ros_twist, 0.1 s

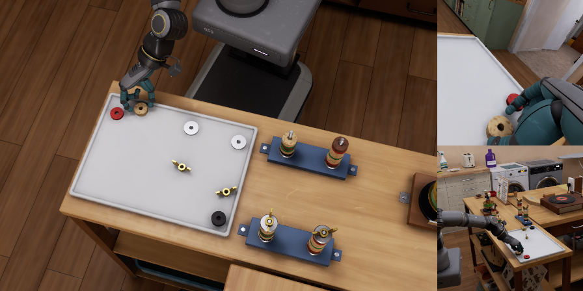R 498 -56 29, 28 24 -93, 65 -76 0, 22, tips 13 15 105, 13 64 105, 5 36 62. Base. Camera 920 394 1107, -35 -20 -92, -45 89 -2

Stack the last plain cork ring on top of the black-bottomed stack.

twist: {linear: {x: 0.005, y: 0.006, z: -0.021}, angular: {x: 0.00, y: 0.00, z: 0.00}}
gripper: {position: 0.016}
thumb: {thumb_x: -0.010, thumb_y: -0.007, thumb_z: 0.010}
index: {index_x: -0.010, index_y: 0.000, index_z: 0.010}
middle: {middle_x: 0.000, middle_y: 0.000, middle_z: 0.030}
cmd_vel: {linear: {x: 0.000, y: 0.000}, angular: {z: 0.00}}
